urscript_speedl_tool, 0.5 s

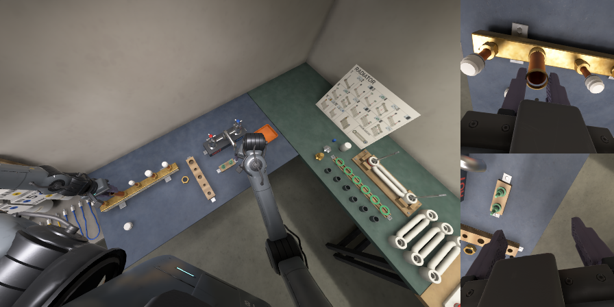R 82 713 237, 0 100 0, 93 0 -37, 94. L -581 790 106, 0 100 0, 85 0 53, 31. Base. Head 22 69. Camera 945, 0 93 36, 100 0 0

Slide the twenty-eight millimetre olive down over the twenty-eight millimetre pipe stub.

speedl(in_tool([0.000, 0.000, 0.000, 0.00, 0.00, 0.00]), a=5) # right
rq_move(0) # right
speedl(in_tool([0.001, -0.001, 0.017, 0.00, 0.00, 0.00]), a=5) # left
rq_move(255) # left
set_base([0.000, 0.000, 0.000])
set_head([0.00, 0.00])
